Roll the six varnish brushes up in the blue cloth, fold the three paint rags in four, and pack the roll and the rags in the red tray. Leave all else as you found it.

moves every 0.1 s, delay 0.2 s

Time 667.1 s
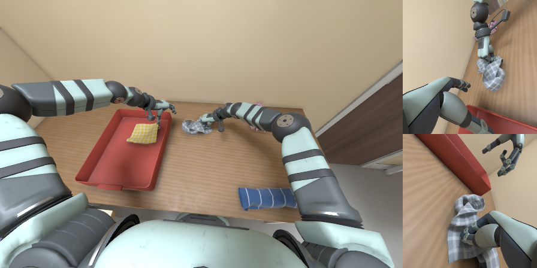C555 R508654367496600502408496539000t512537605i519540605m505536605r492536547e562572303 L457624361500600499432499427081t512510603i520411604m506412605r491467556e405541292 E505555

R502483495499506499500
R502483495499507499500t500500499i501502500m501506500r500500501
R502483494499507499500r500499504
R501483494500507499500r500499506
R501484494500507498500t500505499i500499500m500501501r500499505
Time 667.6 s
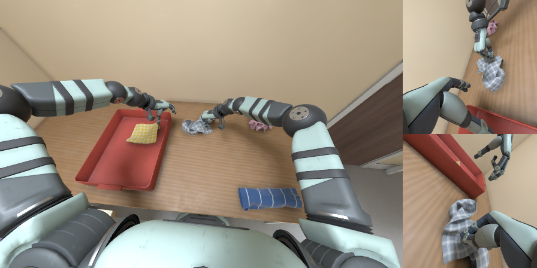C555 R508645365497600501411497546000t513536605i519540605m505537605r492536547e566563302 L457624361500600499432499427081t512510603i520411604m506412605r491467556e405541292 E505555

R501486494499507499500t500505499i501500500
R501488494499506499500t500504499
Rt499502499i501500500m500501500r500500501
R501497498i500499500
Rt499502499r500500501
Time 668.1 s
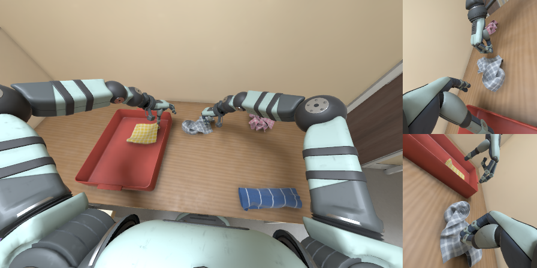C555 R509637363500600500418500557000t513536605i521542606m505541605r492534553e568555300 L457624361500600499432499427081t512510603i520411604m506412605r491467556e405541292 E505555

Ri499498499
Rt499503499
hold
R500500498
R499500499t500503499
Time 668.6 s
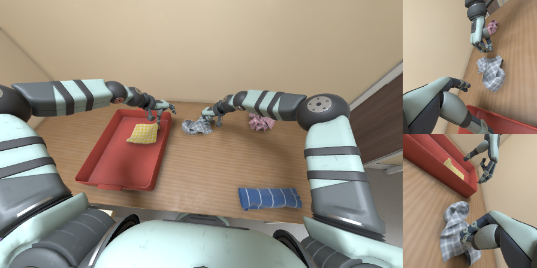C555 R509637362500600500418500557000t513536605i520541605m505541605r492534554e568555300 L457624361500600499432499427081t512510603i520411604m506412605r491467556e405541292 E505555

hold
Ri500501500
hold
hold
Rt499503499
hold
hold
hold
Rr500500499
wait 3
Rm499500500
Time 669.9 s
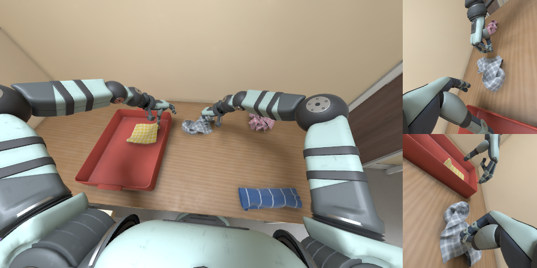C555 R508637363500600500418500557000t512535605i520541605m505541605r492534553e568555300 L457624361500600499432499427081t512510603i520411604m506412605r491467556e405541292 E505555

Rt499502498
hold
Rt499503498
Rt500504499m500499500r500500499
Rt499500500i501505501m500503501r499500500
Rt499489501i502513502m500513502r500500501
Rt499481500i502520502m500518501r500499503
Rt500481500i502520501m501518500
Rt501488500i500515499
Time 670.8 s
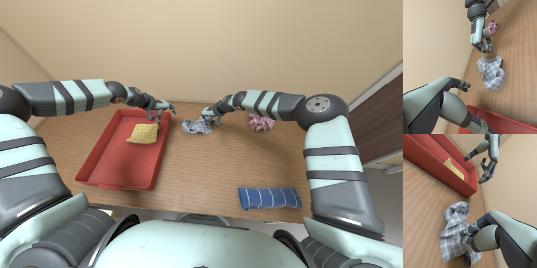C555 R508637363500600500418500557000t511533604i520543606m504545606r491534553e568555300 L457624361500600499432499427081t512510603i520411604m506412605r491467556e405541292 E505555

Rt501495500i499507498
hold
Ri499500499
Rt500501500
Rt501501500i499499500
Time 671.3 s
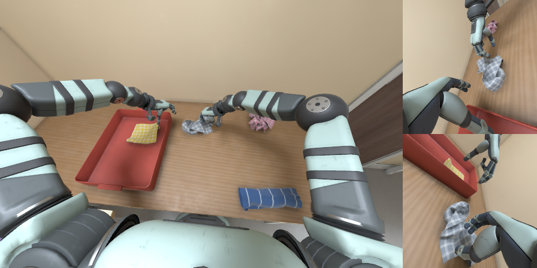C555 R508637363500600500418500557036t512515604i521563606m505563606r492533556e568555300 L457624361500600499432499427081t512510603i520411604m506412605r491467556e405541292 E505555

R502501500500499501500
R502504502501498501500
R503505504501497501500
R502505504501496501500
R502507504501496501500
R502508504501495502500
